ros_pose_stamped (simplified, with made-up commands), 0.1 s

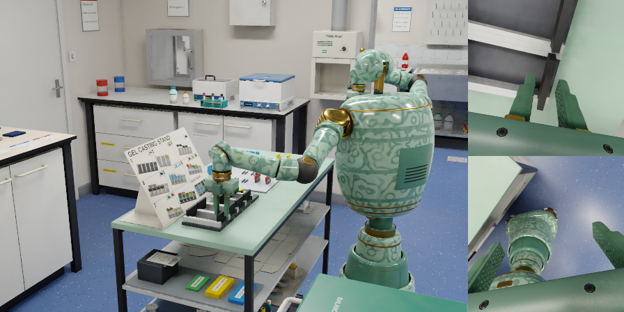R 409 -215 237, 0 0 -100, 0 -100 0, 110. L 46 737 58, 1 0 -100, -81 -58 0, 26. Base. Camera -1421 1541 741, 83 -48 -28, -50 -86 0
right_pose: {position: {x: 0.4089, y: -0.2154, z: 0.2368}, orientation: {x: 1.000, y: 0.000, z: -0.001, w: 0.000}}
right_gripper: {position: 0.1100}
left_pose: {position: {x: 0.0464, y: 0.7372, z: 0.0579}, orientation: {x: -0.889, y: 0.457, z: -0.002, w: 0.002}}
left_gripper: {position: 0.0258}
base: {forward: 0.0000, left: 0.0000, turn_left: 0.000}

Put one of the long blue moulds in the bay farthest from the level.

right_pose: {position: {x: 0.4088, y: -0.2157, z: 0.2368}, orientation: {x: 1.000, y: 0.000, z: 0.000, w: 0.000}}
left_pose: {position: {x: 0.0505, y: 0.7339, z: 0.0875}, orientation: {x: -0.889, y: 0.457, z: -0.002, w: 0.001}}
base: {forward: 0.0001, left: 0.0001, turn_left: 0.000}
